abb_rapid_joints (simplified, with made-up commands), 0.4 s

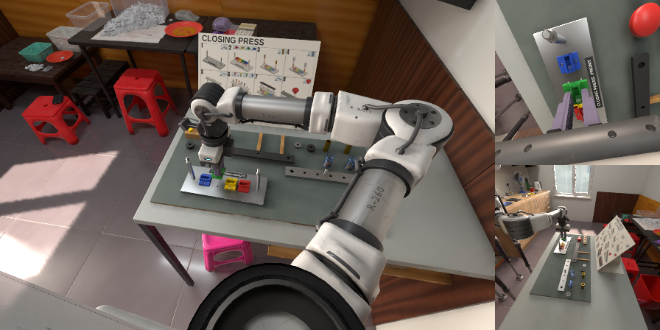R joints 29 98 -94 119 -85 83 -4, 608 216 890, 0 1 -100, 100 7 0, 15. Torso joints 627. Base. Camera 242 22 1412, 60 18 -78, 29 -96 0
MoveAbsJ [29.1,97.7,-93.7,119.0,-84.9,82.7,-4.4], v10, fine, tool0;
g_MoveTo 14.9;
Set_torso [626.7];
Set_base [0.0,0.0,0.0];

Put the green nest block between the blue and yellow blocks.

MoveAbsJ [28.4,96.5,-95.9,119.5,-87.2,81.4,-5.0], v50, fine, tool0;
g_MoveTo 9.5;
Set_base [0.0,0.1,0.0];
